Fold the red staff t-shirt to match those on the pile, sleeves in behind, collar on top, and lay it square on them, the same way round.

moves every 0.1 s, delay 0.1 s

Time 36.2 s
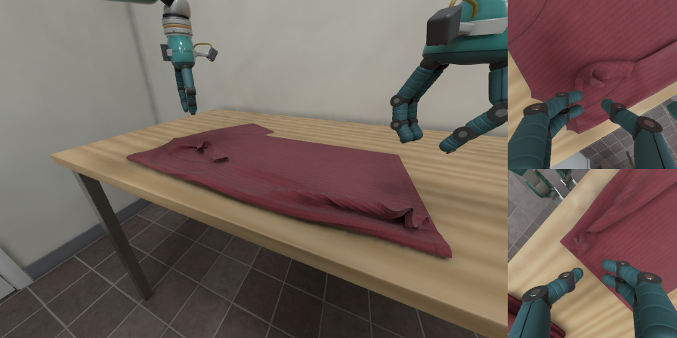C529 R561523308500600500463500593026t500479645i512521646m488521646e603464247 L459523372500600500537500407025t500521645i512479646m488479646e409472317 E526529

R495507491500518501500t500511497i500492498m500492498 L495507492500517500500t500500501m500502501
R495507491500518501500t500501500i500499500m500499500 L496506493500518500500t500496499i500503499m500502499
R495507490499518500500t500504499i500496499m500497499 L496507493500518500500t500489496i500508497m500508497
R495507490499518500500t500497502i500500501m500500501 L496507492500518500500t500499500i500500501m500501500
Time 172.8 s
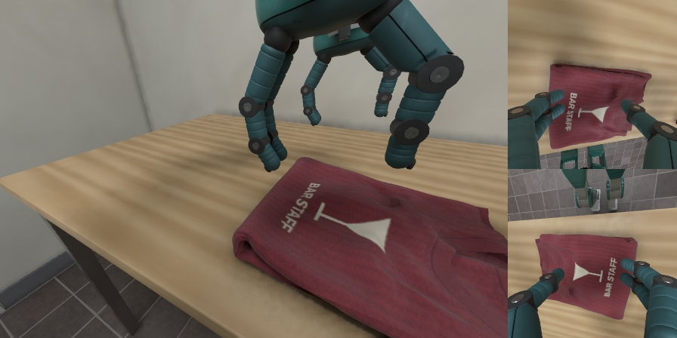C529 R516518286518598491412520543081t500450646i512548647m488548646e576460264 L538518329519598491588479456081t500550646i512452647m488452647e455467321 E526529

L501500500 B500518500
B500514500
B500510500
B500506500
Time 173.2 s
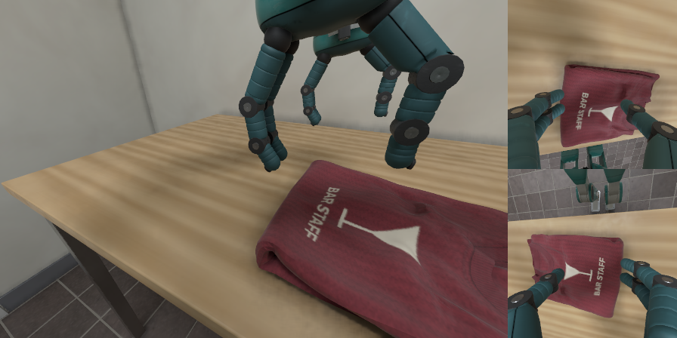C529 R516518286518598491412520543081t500450646i512548647m488548646e575459265 L538518329519598491588479456081t500550646i512452647m488452647e454467322 E526529

hold
hold
hold
hold
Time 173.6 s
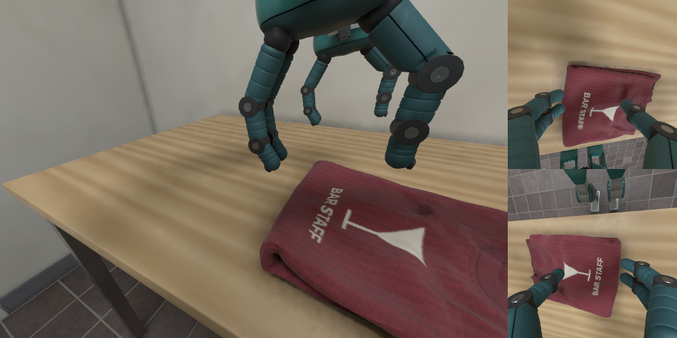C529 R516518286518598491412520543081t500450646i512548647m488548646e575460265 L538518329519598491588479456081t500550646i512452647m488452647e454467322 E526529

hold
hold
B500503500
B500508500
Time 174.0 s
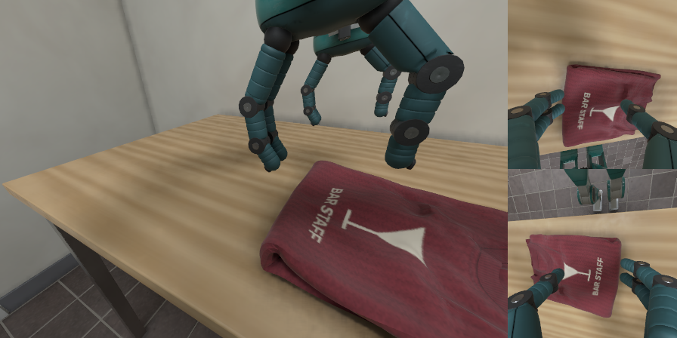C529 R516518286518598491412520543081t500450646i512548647m488548646e575460265 L538518329519598491588479456081t500550646i512452647m488452647e454467322 E526529

B500514500
B500520500
B500525500
B500530500
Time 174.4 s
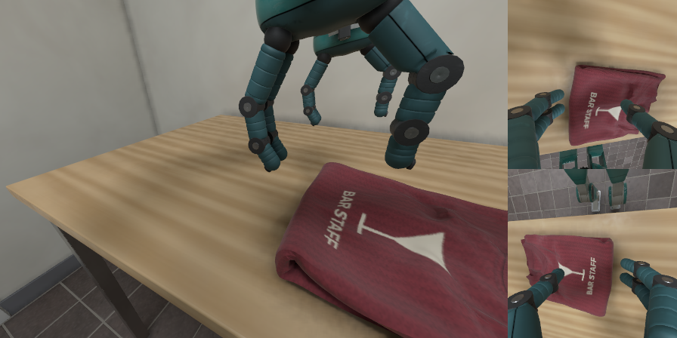C529 R516518286518598491412520543081t500450646i512548647m488548646e576460264 L538518329518598491588479456081t500550646i512452647m488452647e455467321 E526529

B500533500
B500535500
B500535501
B500535501
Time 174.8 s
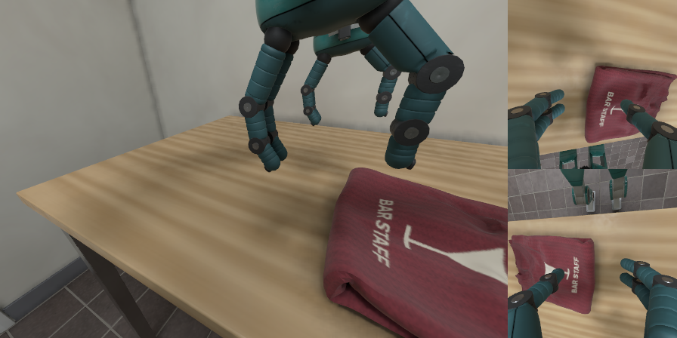C529 R516518286518598491412520543081t500450646i512548647m488548646e577460264 L538518329519598491588479456081t500550646i512452647m488452647e456467321 E526529

B500534500
B500531500
B500528500
B500524500
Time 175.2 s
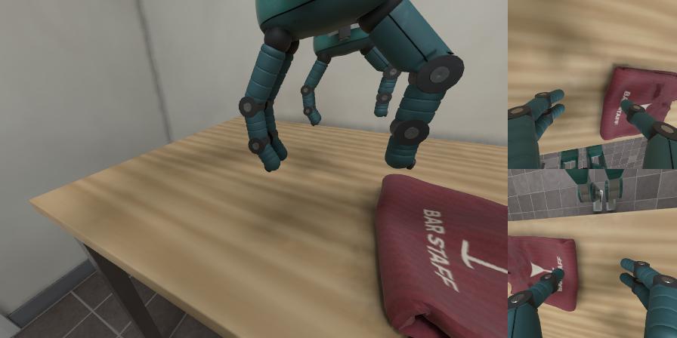C529 R516518286518598491412520543081t500450646i512548647m488548646e575460265 L538518329519598491588479456081t500550646i512452647m488452647e454467322 E526529

B500518500
B500512500
B500506500
hold
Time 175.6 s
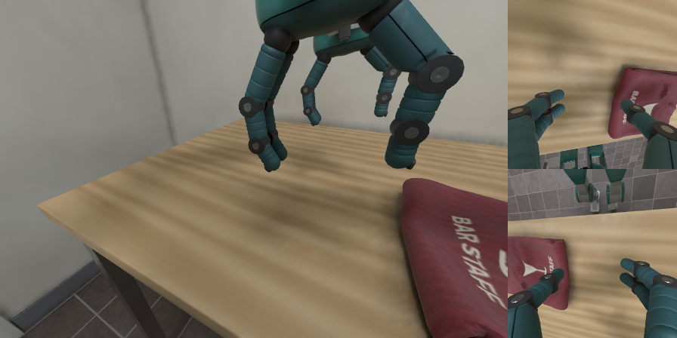C529 R516518286518598491412520543081t500450646i512548647m488548646e575460264 L538518329519598491588479456081t500550646i512452647m488452647e455467321 E526529

hold
R502501499500500499500t500502500i500499500m500499500 L501501499500500499500t500498500i500501500m500501500
R502502499499500498500t500503500i500497500m500497500 L502502499499500498500t500494500i500504500m500504500
R502503499498500497500t500506500i500496500m500496500 L503503500498500498500t500497500i500503500m500503500
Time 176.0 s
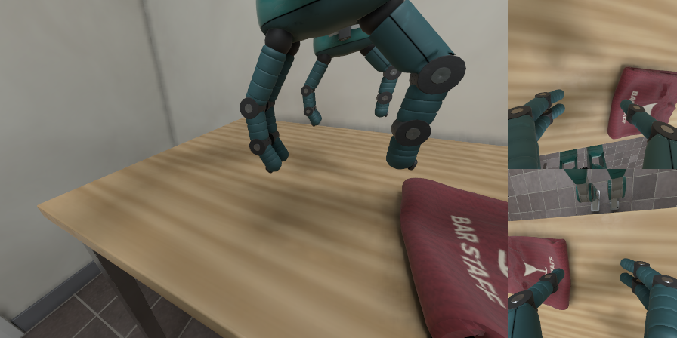C529 R516519285519598491412521543081t500451646i512548647m488548646e575460265 L538518329519598491587478456080t500549646i512452647m488452647e454467322 E526529

R504504499498501497500t500502500i500497500 L505504499498500497500t500494500i500505500m500505500
R507506498498501496500t500504500i500496500m500496500e497498501 L506505498498501495500t500500499i500502500m500502500
R508507497497501495500t500513499i500489500m500489500e496494501 L507505497498501494500t500496500i500505500m500505500
R508507497497500493500t500498500i500499500m500499500e493493501 L508506497497500494500t500485498i500514499m500514499
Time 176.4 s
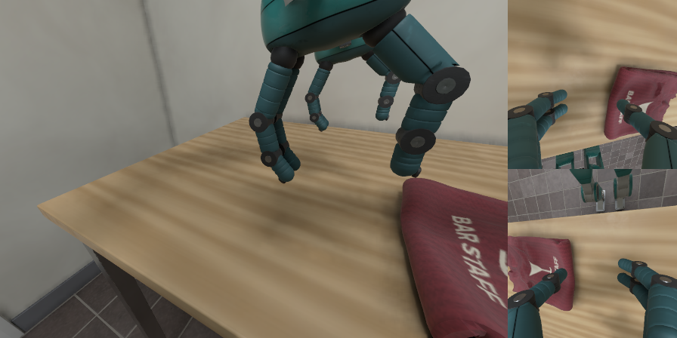C529 R518521285524596487414527543072t500455646i512544647m488544646e574459265 L540520328525596487586472456072t500545645i512456647m488456647e453470322 E526529

R509508497497500493500t500508499i500491499m500491499e492494502 L509508497496500493500t500497500i500503500m500503500
R510508497496501493500t500497500i500501500m500502500e492494502 L510508497496501492500t500490499i500508499m500508499
R511510497496501492500i500499500m500499500e492496502 L509511497496501492500t500504501i500497501m500497501
R510508497496501492500t500499500e490495502 L510507497496501492500i500498500m500498500
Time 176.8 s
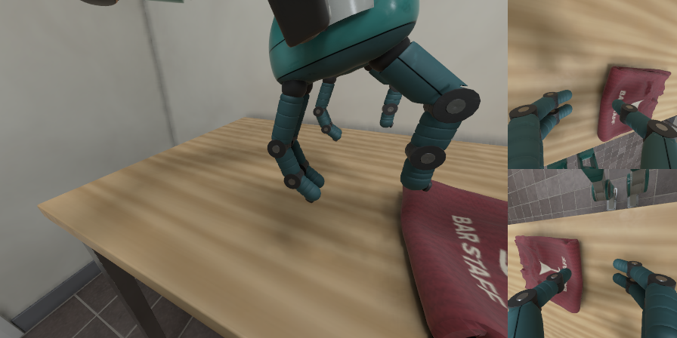C529 R523524283535592481418540542062t500460645i512539646m488539646e570456266 L545524327536591481581460458054t500535645i512464646m488464646e452476322 E526529

R510509497496501492500t500501500i500499500e491497502 L509509496496501493500t500503501i500498501m500498501
R510509497496501492500t500506500i500496500m500496500e491498502 L510509496496500493500
R510509497496501492500t500503500i500497500m500497500e490497502 L510508497496500492500
R510509496496501493500t500505500i500496500m500495500e490498502 L510509497496501492500t500495499i500504499m500504499
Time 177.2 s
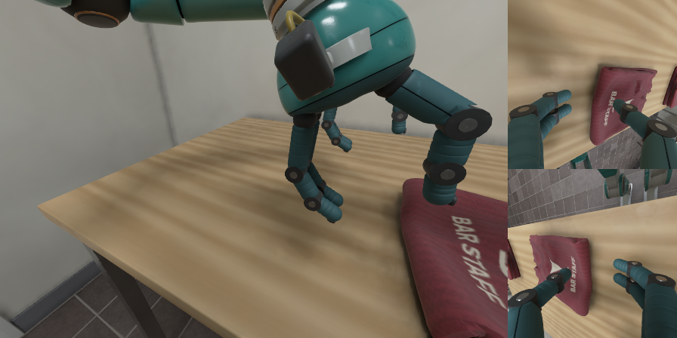C529 R527528282544587476424550541059t500462645i512537647m488538646e567456267 L549527325544587476577450459060t500539646i512462647m488462647e451480321 E526529

R510510496496501493500t500512498i500490499m500490499e491499502 L510509497496501492500t500498500i500502500m500502500
R511509497497501492500t500501500i500499500m500499500e490499502 L510508497496500492500t500494499i500505499m500505499
R511509497496501492500t500497500i500502500m500502500e489501503 L509510496496500493500t500501500i500501500m500501500
R510509497496501492500e490501502 L510509496496501492500m500499500
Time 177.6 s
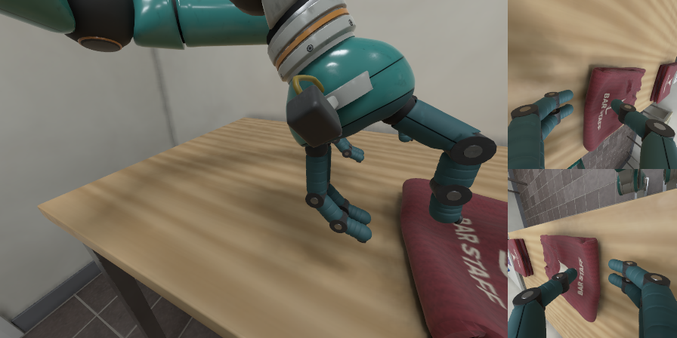C529 R532532280554578469431562538049t500467645i512533646m488533646e561455268 L554531323554579469569438462051t500534645i512466646m488466646e451488320 E526529

R510510497496500493500e489502502 L510509497496501492500i500499500m500499500
R510509497496500493500e488502502 L510508497497500493500
R510509496496501493500e488503502 L510509496496500493500
R509508497497501493500e489503502 L508509497496501493500
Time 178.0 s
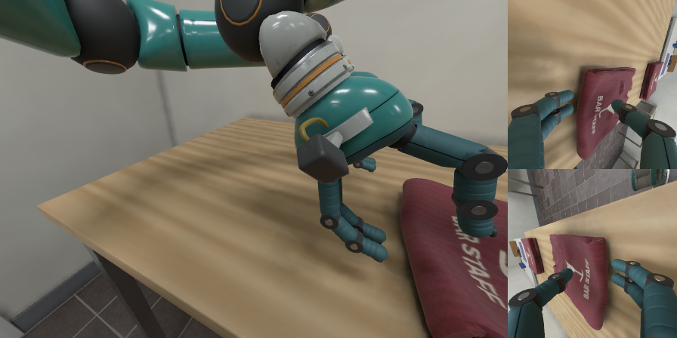C529 R536536278561571465438570535055t500463645i512536646m488535646e558456269 L558534321561571465562430465055t500537645i512465646m488465646e452493318 E526529

R508507498497501494500e489502502 L507507498497500494500
R507506498498500495500e490503502 L506506498498500495500
R506504498498500496500e492500501 L505504498498500496500
R504503498499500497500 L504503499499500497500
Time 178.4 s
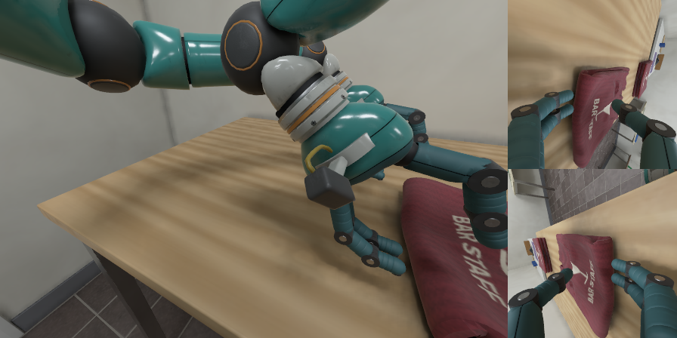C529 R540538277566564461445577532056t500463645i512536646m488535646e553456270 L562537320566564461555423468055t500537645i512465646m488465646e453500316 E526529

R502503499499501498500 L503503499499500498500
R501501500
hold
hold
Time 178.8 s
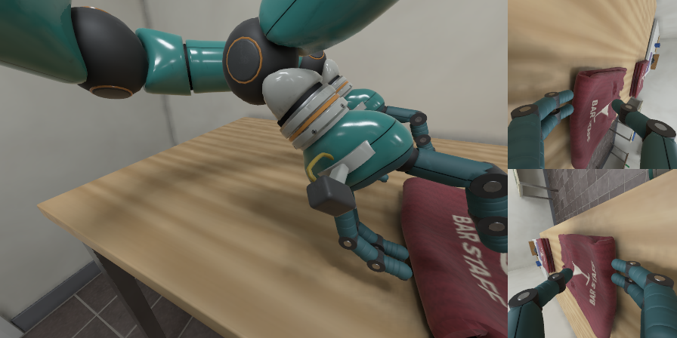C529 R540539277567562460447578532056t500463645i512536646m488535646e552457270 L563537320568562461554422469055t500537645i512465646m488465646e454501316 E526529

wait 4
L499500500
hold
hold
hold
R500502500 L501502499
R501504500 L501504499
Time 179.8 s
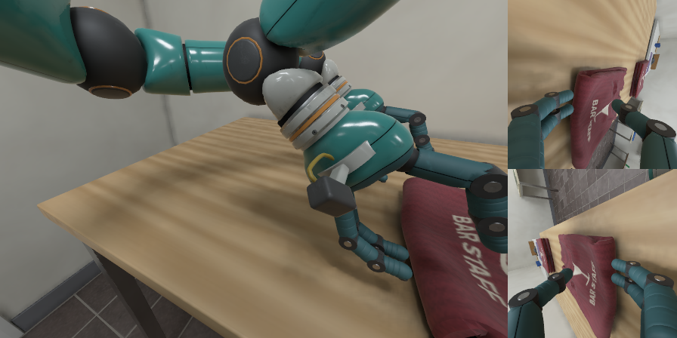C529 R540539277567562460446578532056t500463645i512536646m488535646e552457270 L562537320568562461554422468055t500537645i512465646m488465646e453501316 E526529

R502506500 L502506499
R502507499 L502507499500501500500
R502508499500499500500 L502508499
R502508499 L502509499
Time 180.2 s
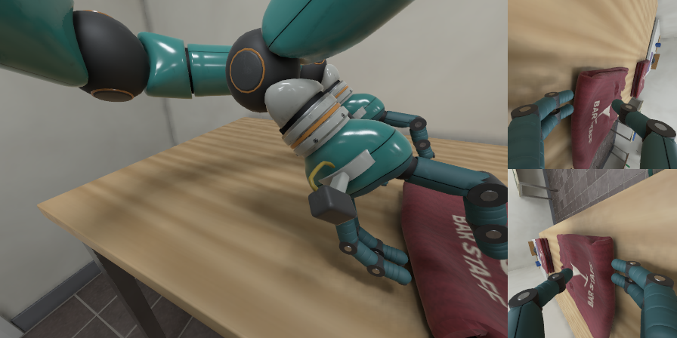C529 R541542276567562460446578532056t500463645i512536646m488535646e552459270 L563540320567562460554422468055t500537645i512465646m488465646e455502315 E526529

R502508499 L503509498
R502508499 L503508498
R502506499 L502506499
R501504499 L501504500
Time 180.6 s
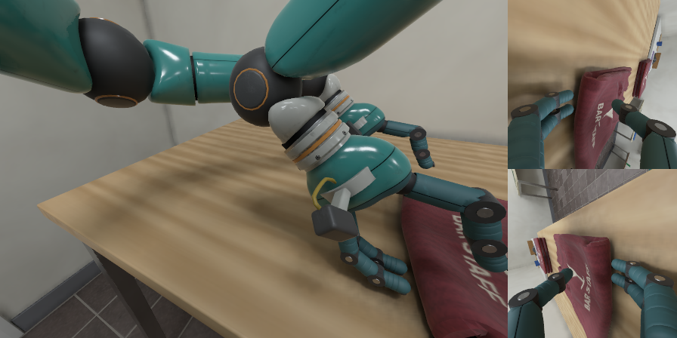C529 R542545276568562460446578531056t500463645i512536646m488535646e552461270 L564543319567562460553422468055t500537645i512465646m488465646e456503314 E526529

L500502500
R500501500
hold
hold
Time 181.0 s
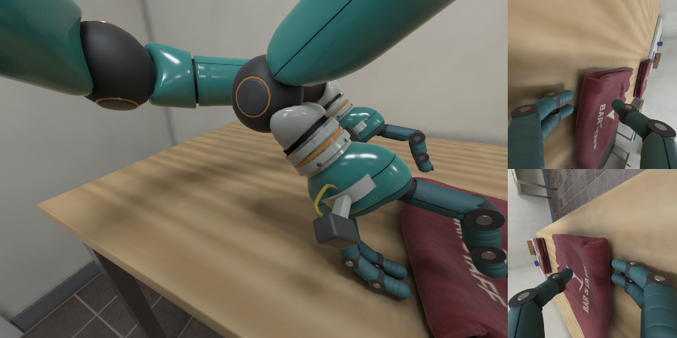C529 R542546276568562460446578531056t500463645i512536646m488535646e552462270 L564544319567562460553422468055t500537645i512465646m488465646e456504314 E526529

hold
L500500500
L500501500
R500501500
L501502500
R500501500
R500501500 L500501500
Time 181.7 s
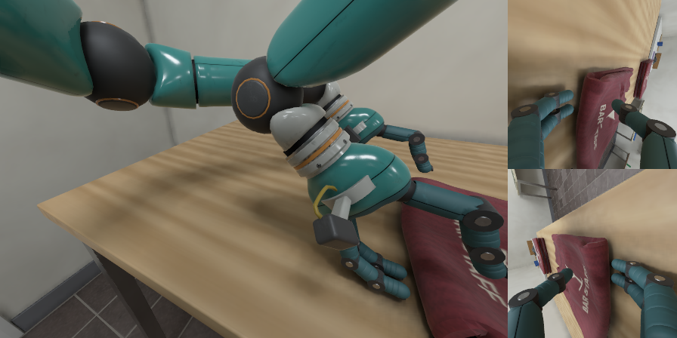C529 R542546276568562460446578531056t500463645i512536646m488535646e552462270 L564545319567562460553422468055t500537645i512465646m488465646e456504314 E526529

L499501500
R500501500 L500502500
hold
R500501500 L500501500
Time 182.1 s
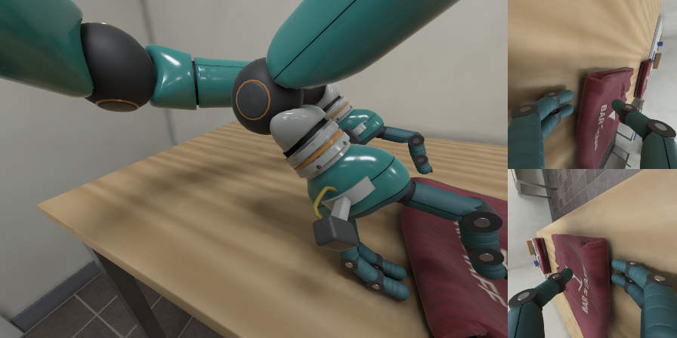C529 R542546276568562460446578531056t500463645i512536646m488535646e552462270 L564545319567562460553422468055t500537645i512465646m488465646e456504313 E526529

L500501500
R500501500
L500501500
R500501500
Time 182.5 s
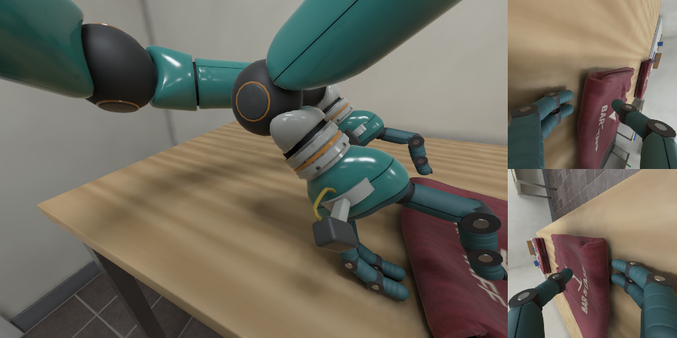C529 R542547276568562460446578531056t500463645i512536646m488535646e552463270 L564546319567562460553422468055t500537645i512465646m488465646e456505313 E526529

L500501500
hold
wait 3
L500501500
R500501500
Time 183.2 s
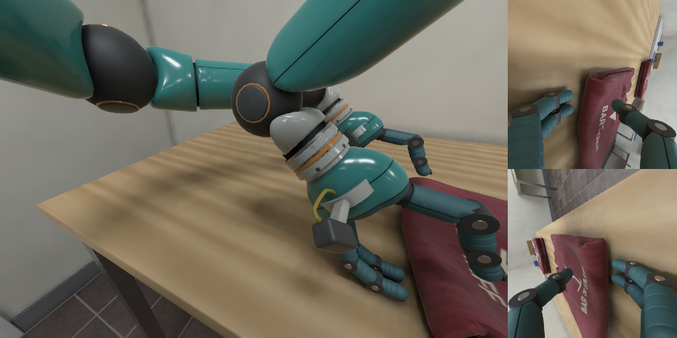C529 R542547276568562460446578531056t500463645i512536646m488535646e552463270 L564546319567562460553422468055t500537645i512465646m488465646e457505313 E526529

L500502500
R500502500
L500502500
hold
